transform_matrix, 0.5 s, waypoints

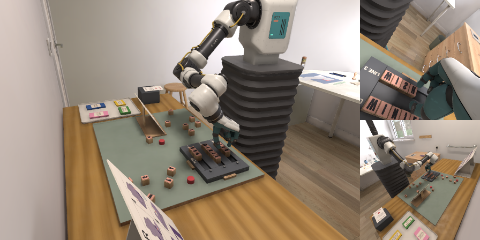R 357 -360 77, 2 1 -100, -9 100 1, 16, tips 15 25 124, 15 69 126, 6 43 71, -10 40 61, -21 39 56. Base. Camera 1022 -719 534, -86 25 -44, 27 96 2
matrix: -0.996 -0.088 0.022 0.357 -0.088 0.996 0.009 -0.360 -0.022 0.007 -1.000 0.077; gripper: 0.016; thumb: 0.015 0.025 0.124; index: 0.015 0.069 0.126; middle: 0.006 0.043 0.071; ring: -0.010 0.040 0.061; little: -0.021 0.039 0.056
base: 0.000 0.000 0.000

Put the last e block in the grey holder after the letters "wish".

matrix: -0.871 0.451 0.194 0.373 0.441 0.893 -0.094 -0.501 -0.216 0.004 -0.976 0.078; gripper: 0.017; middle: 0.006 0.044 0.074; ring: -0.010 0.040 0.066; little: -0.021 0.039 0.060
